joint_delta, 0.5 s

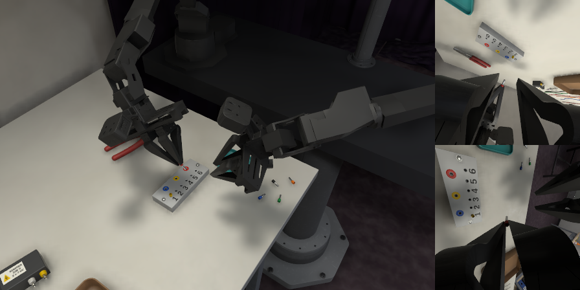R joints 24 33 73 38 61 -9, 529 -146 932, 4 60 -80, -31 77 56, 5. L joints 46 46 55 31 36 -37, 498 -73 931, 27 -71 -65, 91 40 -6, 27. Camera 846 181 1433, -57 -41 -71, -58 82 -1

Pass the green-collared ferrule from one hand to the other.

R546509484309490546495 L530459565331534816500
